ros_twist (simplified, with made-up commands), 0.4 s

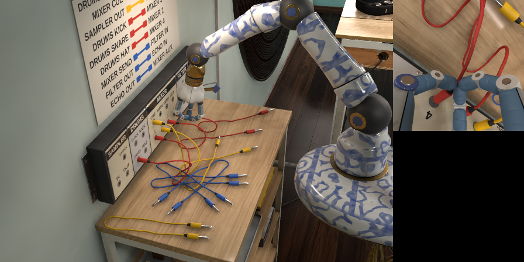R 628 -78 92, 20 0 -98, -24 97 -4, 1, tips 0 -11 133, 7 5 132, -3 4 133. Base. Camera 90 1079 896, 33 -76 -56, -93 -37 -5

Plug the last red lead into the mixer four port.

twist: {linear: {x: 0.029, y: -0.001, z: 0.001}, angular: {x: 0.00, y: -0.02, z: 0.00}}
gripper: {position: 0.000}
thumb: {thumb_x: 0.000, thumb_y: 0.007, thumb_z: -0.003}
index: {index_x: -0.007, index_y: -0.003, index_z: -0.005}
middle: {middle_x: 0.007, middle_y: -0.004, middle_z: -0.006}
cmd_vel: {linear: {x: 0.000, y: 0.000}, angular: {z: 0.000}}
